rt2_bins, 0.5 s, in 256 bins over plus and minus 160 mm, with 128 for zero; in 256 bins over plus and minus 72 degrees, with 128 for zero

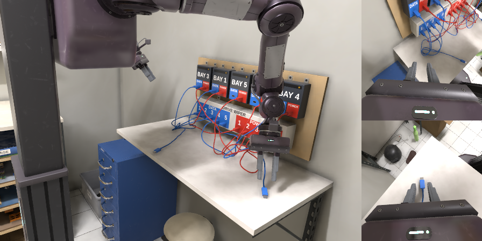R 441 -338 57, -30 -30 -91, -70 71 -1, 30. L 451 357 239, 44 -44 -79, -70 -71 0, 26. Base. Camera -198 -737 453, 58 75 -31, 80 -59 5

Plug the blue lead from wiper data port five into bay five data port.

0 125 125 99 128 129 128 186 128 128 128 128 128 128 194 128 128 128
